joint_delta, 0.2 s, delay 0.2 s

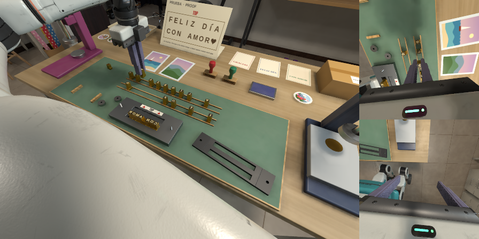R joints 169 70 -125 118 -49 115 -131, 270 -336 1039, 0 0 -100, 0 -100 0, 128. L joints 100 72 -93 90 -87 96 -65, 453 457 838, 0 0 -100, 99 12 0, 13. Torso joints 219. Base. Head 35 53. Camera 131 43 1179, 49 35 -80, 58 -82 0

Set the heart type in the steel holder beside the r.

L522595533698528547608495 B500500500
